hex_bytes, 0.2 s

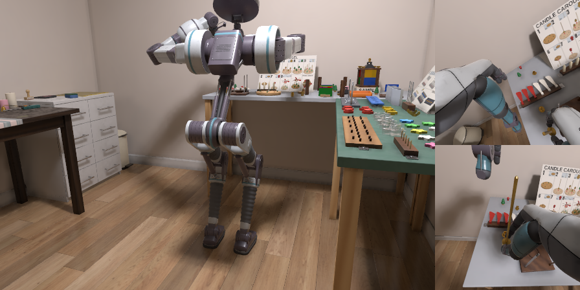R 38 103 2263, -34 91 25, 59 0 81, 9, tips 21 37 153, 24 76 155, 9 55 79. L 21 -61 2372, 0 100 0, -34 0 -94, 119, tips 22 14 152, 30 -130 154, 6 -130 154. Base. Camera 1032, -1 26 97, 100 2 0

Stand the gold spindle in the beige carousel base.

7AE86066585380A730FFF800800800800800800800800800800800800800800800000800800800800800800800800800800800800
